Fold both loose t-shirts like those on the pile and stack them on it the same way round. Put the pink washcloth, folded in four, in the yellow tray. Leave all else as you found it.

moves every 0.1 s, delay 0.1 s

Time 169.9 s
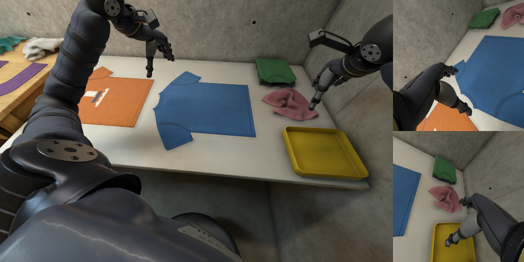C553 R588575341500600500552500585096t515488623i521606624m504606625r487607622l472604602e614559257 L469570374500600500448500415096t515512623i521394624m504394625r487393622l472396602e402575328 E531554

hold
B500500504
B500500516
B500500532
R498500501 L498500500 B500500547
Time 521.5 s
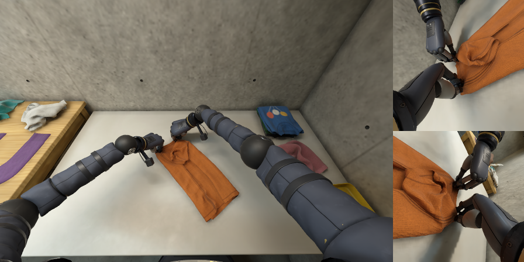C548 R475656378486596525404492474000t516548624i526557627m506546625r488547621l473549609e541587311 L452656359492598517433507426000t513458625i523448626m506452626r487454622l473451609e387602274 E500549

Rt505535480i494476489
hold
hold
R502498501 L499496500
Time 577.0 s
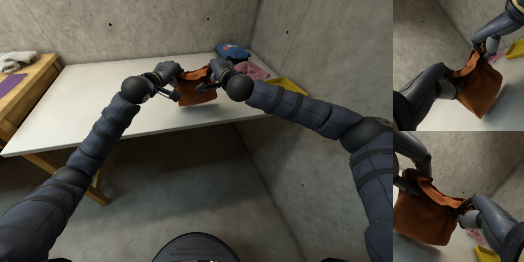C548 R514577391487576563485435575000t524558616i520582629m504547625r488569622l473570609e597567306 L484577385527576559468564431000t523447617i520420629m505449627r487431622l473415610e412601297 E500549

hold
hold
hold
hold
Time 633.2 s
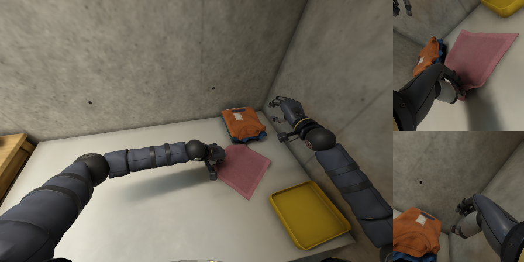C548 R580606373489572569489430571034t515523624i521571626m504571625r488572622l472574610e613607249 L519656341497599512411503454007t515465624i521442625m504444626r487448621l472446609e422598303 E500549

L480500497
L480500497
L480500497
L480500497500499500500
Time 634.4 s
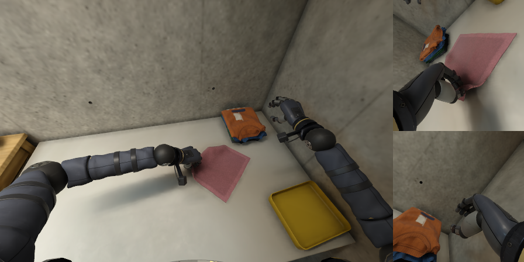C548 R580606373489572569489430571034t515523624i521571626m504571625r488572622l472574610e613608249 L492657337497599513412504452007t515465624i521442625m504444626r487448621l472446609e398594294 E500549

L479500498
L480500498
L487500498
hold
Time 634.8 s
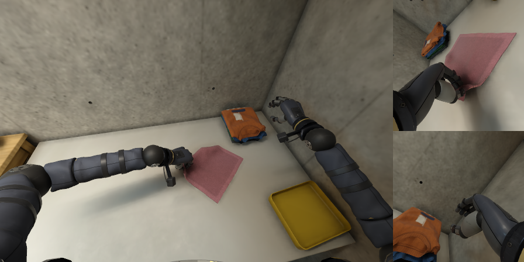C548 R580606373489572569489430571034t515523624i521571626m504571625r488572622l472574610e613608249 L485656337497599513412504452007t515465624i521442625m504444626r487448621l472446609e392591291 E500549

hold
hold
hold
B495500503
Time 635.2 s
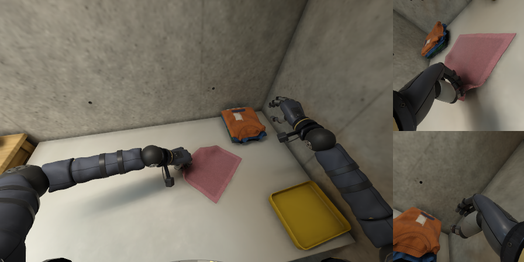C548 R580606373489572569489430571034t515523624i521571626m504571625r488572622l472574610e613608249 L484657337497599512412503452007t515465624i521442625m504444626r487448621l472446609e392591291 E500549

B484500512
B469499523
B456499533
R498496495 L498497495 B447498538
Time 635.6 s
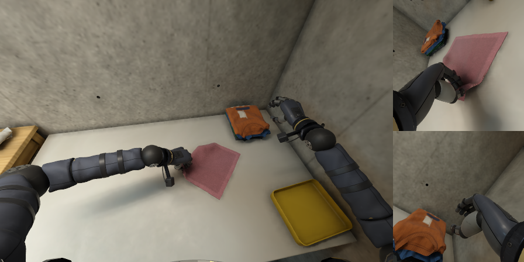C548 R580607373489572569489431571034t515523624i521571626m504571625r488572622l472574610e613607248 L484657336497599512412503452007t515465624i521442625m504444626r487448621l472446609e392591290 E500549

L499498497500499500500 B443498540
B446498539
L501500501500500500500 B453499533
B465499525
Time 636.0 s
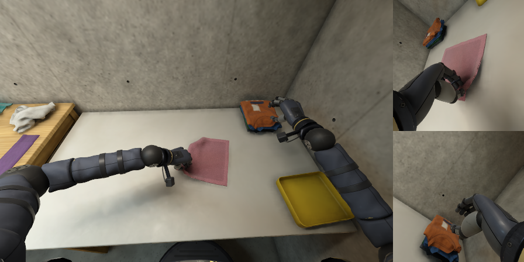C548 R580606374490572569489430571034t515523624i521571626m504571625r488572622l472574610e613608250 L484656337497599512413503452007t515465624i521442625m504444625r487448621l472446609e392591292 E500549

B480500514
R501502502 L501502503
hold
hold
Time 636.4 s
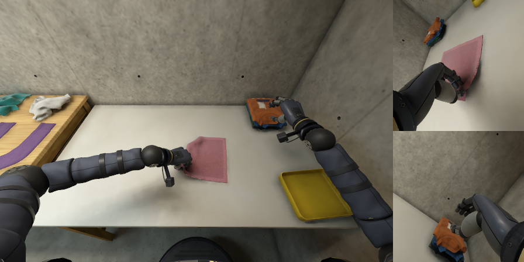C548 R580606373490572569489430571034t515523624i521571626m504571625r488572622l472574610e613608249 L484657337497599512413503452007t515465624i521442625m504444625r487448621l472446609e392591291 E500549

hold
hold
hold
R500500501
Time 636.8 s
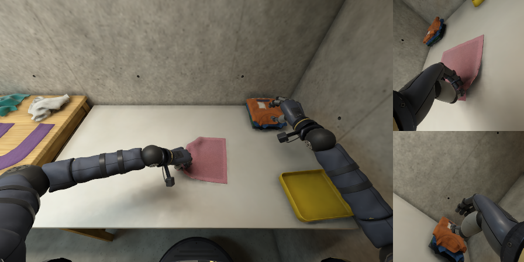C548 R580606373489572569489430571034t515523624i521571626m504571625r488572622l472574610e613608250 L484656337497599512413503452007t515465624i521442625m504444625r487448621l472446609e392591291 E500549

hold
hold
hold
R488506491496497499500t500492501i500508500m500508501r500507500l500508500
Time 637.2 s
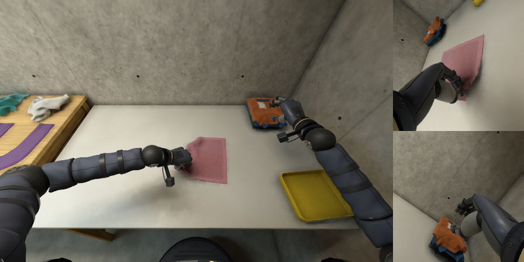C548 R580606373489572569489430571034t515523624i521571626m504571625r488572622l472574610e613608249 L484657337497599512413503452007t515465624i521442625m504444625r487448621l472446609e392591291 E500549

R476514483492494497500t500491501i500509500m500509501r500509500l500509500
R472517480490493496500t500492500
R472517480490493496500m500503500
R473516481491493496500
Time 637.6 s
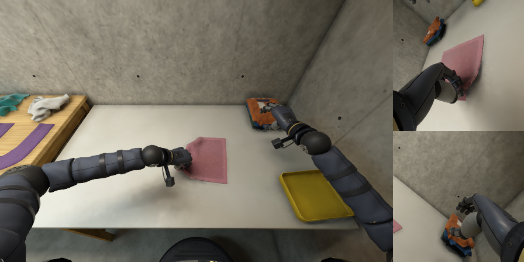C548 R569613365487581558479441578051t515514625i521580626m504580626r488581622l472583610e615605248 L484657337497599512413503452007t515465624i521442625m504444625r487448621l472446609e392591291 E500549

R474517481491493496500
R475517482491493496500
R475517482492494496500
R476517483492494496500
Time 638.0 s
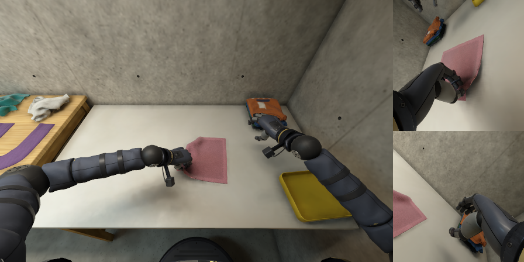C548 R558621357488588546468453582052t515513624i521580626m504580626r488581622l472583610e615605249 L484657337497599512413503452007t515465624i521442625m504444625r487448621l472446609e392591291 E500549

R476518483492494496500
R477518483493494495500
R477518483493494495500
R478518484493495495500
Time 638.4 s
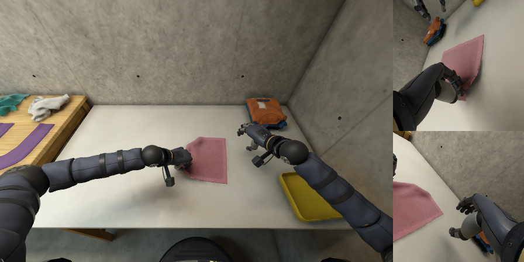C548 R548629349490593535458465583052t515513624i521580626m504580626r488581622l472583610e613607252 L484657337497599512413503452007t515465624i521442625m504444625r487448621l472446609e392591291 E500549

R479519485494495495500
R480519485494495495500
R481519485494495495500
R481519486494495496500
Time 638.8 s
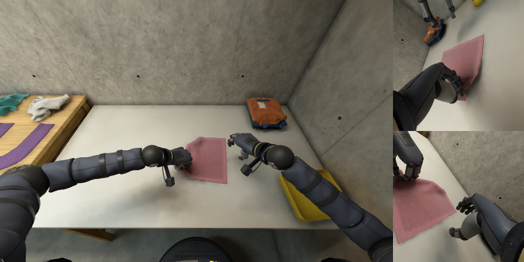C548 R539638342495597525449476583052t515513624i521580626m504580626r488581622l472583610e609610254 L484657337497599512413503452007t515465624i521442625m504444625r487448621l472446609e392591291 E500549

R481519486495495496500
R482520486495495495500
R482520486495496495500
R483520487495496495500
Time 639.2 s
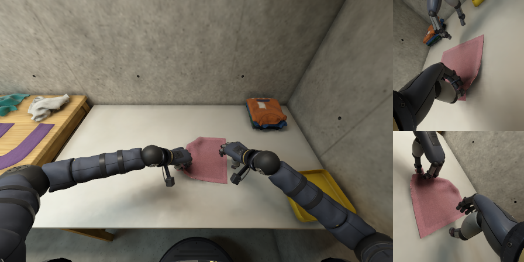C548 R531647336501598517442486580052t515513624i521580626m504580626r488581622l472583610e604614256 L484657337497599512413503452007t515465624i521442625m504444625r487448621l472446609e392591291 E500549

R483520487495496495500
R485520488496496495500
R486519489497497496500
R492512493498498498500
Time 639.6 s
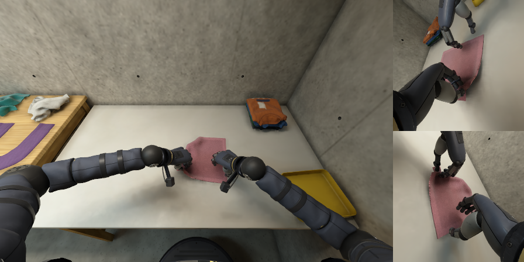C548 R525655331507599512437495578052t515513624i521580626m504580626r488581622l472583610e599618257 L484657337497599512413503452007t515465624i521442625m504444625r487448621l472446609e392591291 E500549

R497504497
hold
hold
R499503500
R499507501
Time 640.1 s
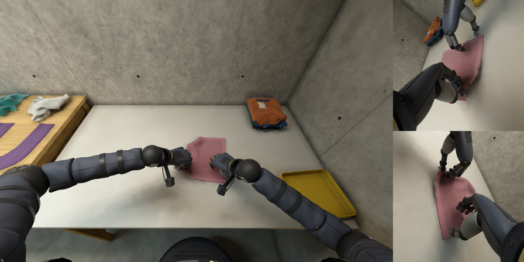C548 R524656330507599511437496577052t515513624i521580626m504580626r488581622l472583610e598618257 L484657337497599512413503452007t515465624i521442625m504444625r487448621l472446609e392591291 E500549

R499509501
R500509501
R499509501
R499508501
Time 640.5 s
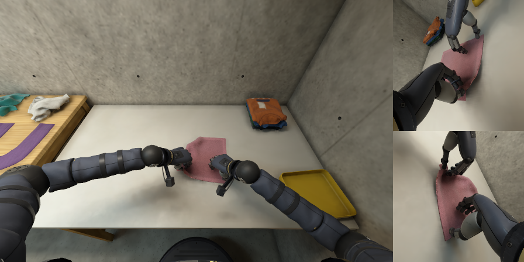C548 R523660331507599511437496577052t515513624i521580626m504580626r488581622l472583610e597619256 L484657337497599512413503452007t515465624i521442625m504444625r487448621l472446609e392591291 E500549

hold
R500502500
hold
hold
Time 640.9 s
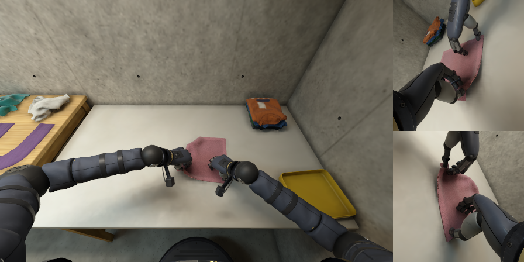C548 R523661331507599511437496577053t515512624i521580626m504580626r488581622l472583610e597619256 L484657337497599512413503452007t515465624i521442625m504444625r487448621l472446609e392591291 E500549

Rt500505500i500496500m500495500r500496500l500497500
Rt500513500i500488500m500487500r500488500l500490500
Ri500488500r500488500l500490500
Rt501512500i500487500m500487500r500488500l500490499
Rt501511500i500493500m500494500r500493500l500489500
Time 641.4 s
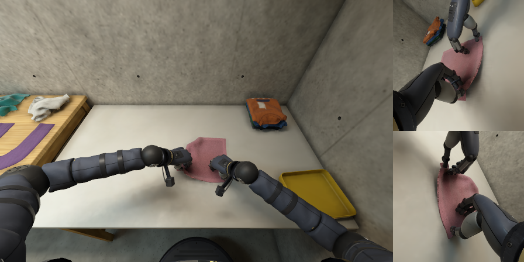C548 R523661331507599511437496577032t514522624i521570626m504568626r488570622l472573610e597619256 L484657337497599512413503452007t515465624i521442625m504444625r487448621l472446609e392591291 E500549

Rt501510500i500493499m500494499r500494500l500495500
Rt501506499i500493499r500492500l500491500
Rt503519493i500485496m500492497r500491500l501492500
Rt504531486i499480493m500489496r500492500l501492500
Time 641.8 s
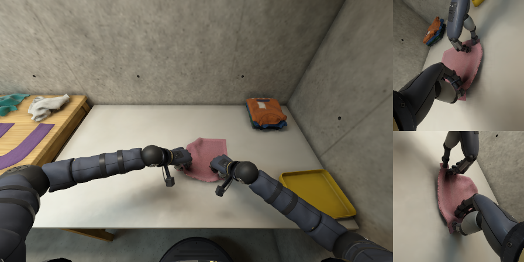C548 R523661331507599511437496577015t514532624i521562625m504561625r488560622l472563609e597619256 L484657337497599512413503452007t515465624i521442625m504444625r487448621l472446609e392591291 E500549

Rt504528487i499483493m500490496
Rt503520491i499486494m500494498l500497500 Lt500500501
Rt502516493i500488495m500495499r500498500l500497500
Rt502510496i500490497m500496500r500498500
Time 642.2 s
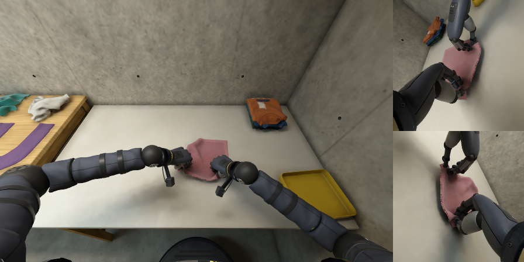C548 R523662331507599511437496577000t515541621i521557624m504555623r488554622l473556610e597619256 L484657337497599512413503452007t515465624i521442625m504444625r487448621l472446609e392591291 E500549

Rt501506499i500492498m500497500r500497500l500498500 Lt500499500i500501500r500501500l501501500
Rt500502500i499494499m500498500l500498500 Li500502500m500501500r500502500
Rt500501500r500498500l500498500
Rt500499501i500495499m500499500r500498500l500498500 Ll500501500
Rt500498501i500496499 Lt500498500l500501500
Rt500498501i500497499 Li500501500m500501500
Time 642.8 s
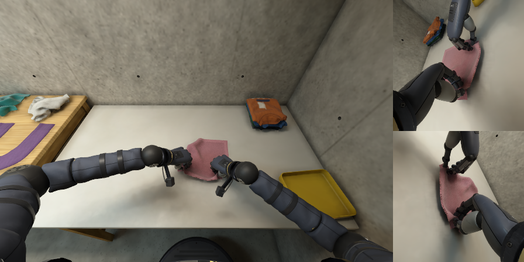C548 R523662331507599511437496577002t515537623i521556625m504554625r488550622l472552610e597619256 L484657337497599512413503452005t515465625i521444625m504445625r487450621l473448609e392591291 E500549

R500498500i500498500l500499500 L500499500500499500500r500501500l500501500
R500494500t500498501m500500501 L500498500i500502500
R500490500500499500500 L499497500500498500500m500501500l500501500
R501489501r500499500l500499500 L499495501t500498499r500501500l500501500
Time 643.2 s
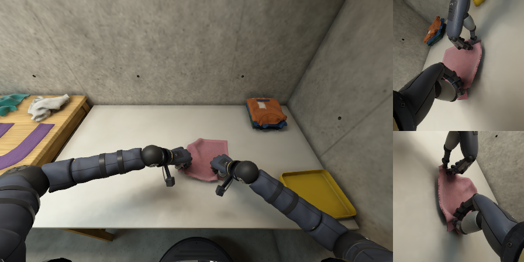C548 R523659331507599511436496577004t515535624i521555626m504554625r488550622l472551610e597619257 L484656337497599512413503450004t515464625i521444626m504446626r487451621l472449609e392591290 E500549

R500488502500499500500i500498500m500499500r500498500 L500495500500498500500t500497499i500502499l500501500
R499487502t500501500l500499500 L500494501501498500500m500501499
R500487502500499500500 L500493501500498500500
R500487503499499500500m500499500l500499500 L499491501500498500500i500502500
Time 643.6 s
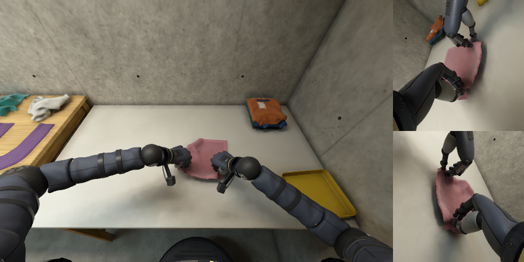C548 R523654332507599511435496576004t515534624i521554626m504553625r488548622l472550610e598618259 L484653337496599512415503448004t515464625i521444625m504446625r487451621l472450609e392591290 E500549

R500486503499499499500r500499500 L500490501500497500500
R500485504500499499500t500502500m500499500 L500488502500497501500
R500484504500498500500 L500486502499498501500
R500484505499498500500i500498500m500499500 L499485502499498501500
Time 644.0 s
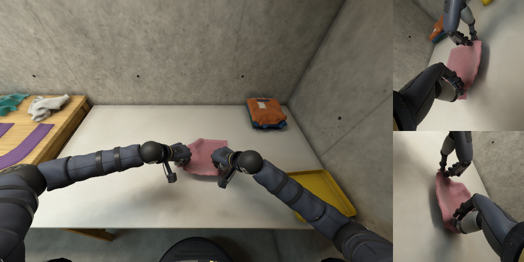C548 R523648333507599511434497575003t515535625i521554626m504552625r488547622l472549610e598616263 L484648338495599512417503444004t515464625i521445626m504446625r487451621l472450609e391590291 E500549

R500483505499499499500 L500484502499497501500
R500482506499499499500i500497499 L500482503499497501500
R500482506499498499500t500502500m500498500 L500480503499497501500
R499484505499498499500 L500481503500497501500
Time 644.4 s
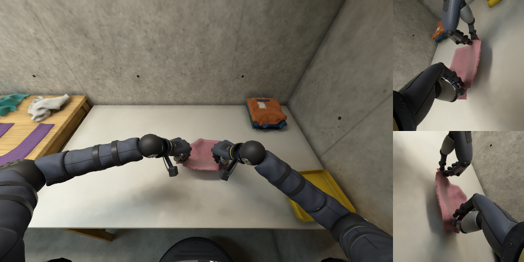C548 R523640336509599509432499573002t515535625i522553626m504551626r488547622l472549610e598614268 L484640339493599510419501441004t515464625i521445626m504446625r487451621l472450609e391587293 E500549

R499490503 L500489502
R500496501t500503499i499497499 L500497500
hold
hold
L500500500
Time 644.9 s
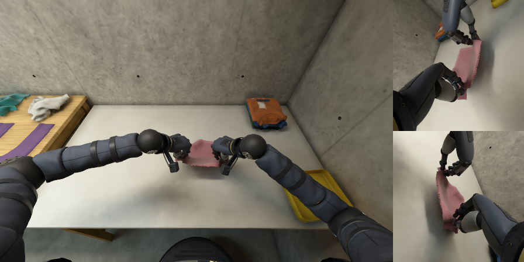C548 R523638336509599509431500573001t515535625i521553626m504550626r488547622l472549610e598613270 L484638339493599510420500439004t515464625i521445626m504446625r487451621l472450609e392586294 E500549

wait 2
R500492500 L500491499
R500483499 L500483498500499500500
R500479499 L500480498
R500480498500499500500 L500481497499499500500
